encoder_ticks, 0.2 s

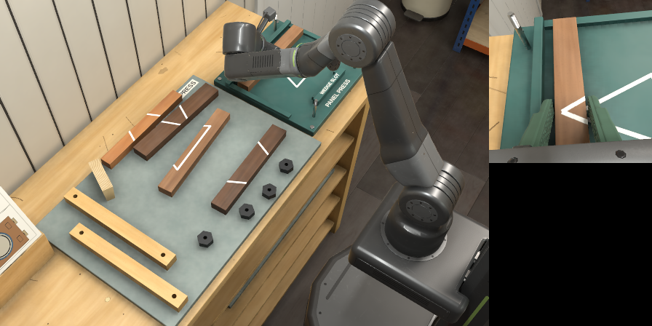R joints -4 39 82 -45 69 115, 601 -158 40, 0 -67 -75, -100 0 0, 39. Torso joints 305. Base. Camera -26 854 1175, 34 -48 -81, -82 -58 0
2004,2495,2985,1534,2837,3353,39,305,0,0,2048

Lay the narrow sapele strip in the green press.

2004,2477,3008,1518,2808,3387,39,306,0,0,2048
